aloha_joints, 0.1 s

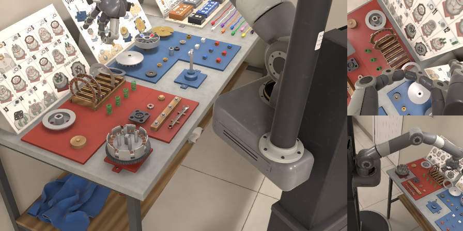R joints -5 55 -1 63 5 70 -21, 775 151 185, 5 34 -94, 99 -11 1, 0, tips 0 -13 158, 30 112 166, 0 8 160, -30 113 166. Torso joints 872. Base. Camera -438 689 862, 65 -45 -61, -57 -82 1
[-0.090, 0.960, -0.020, 1.107, 0.086, 1.218, -0.361, 0.00, 0.000, -0.013, 0.158, 0.030, 0.112, 0.166, 0.000, 0.008, 0.160, -0.030, 0.113, 0.166, 0.872, 0.000, 0.000, 0.000]

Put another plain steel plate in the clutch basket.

[-0.135, 0.990, -0.117, 1.074, 0.123, 1.278, -0.041, 0.04, 0.000, -0.016, 0.158, 0.030, 0.124, 0.156, 0.000, 0.015, 0.160, -0.030, 0.125, 0.157, 0.872, 0.000, 0.000, -0.001]
